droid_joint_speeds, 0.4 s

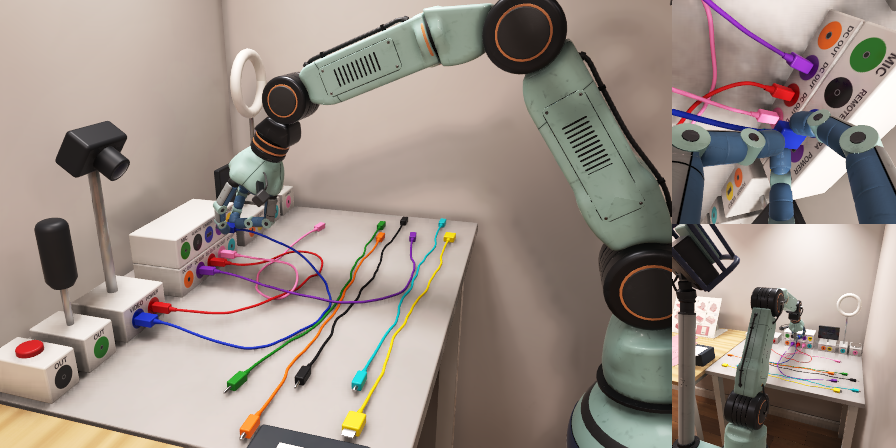R joints 1 11 87 0 39 -1, 626 -6 97, 48 0 -88, 88 1 48, 12, tips 0 -8 132, 16 5 147, -16 5 147. Torso joints 51. Base. Camera 149 843 446, 30 -89 -35, -95 -32 -2

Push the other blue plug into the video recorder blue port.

[-0.04, 0.12, -0.17, -0.08, 0.17, 0.12, 1.00, 0.000, 0.000, 0.000, 0.000, 0.000, 0.000, 0.000, 0.000, 0.000, 0.000, 0.000, 0.000, 0.000]
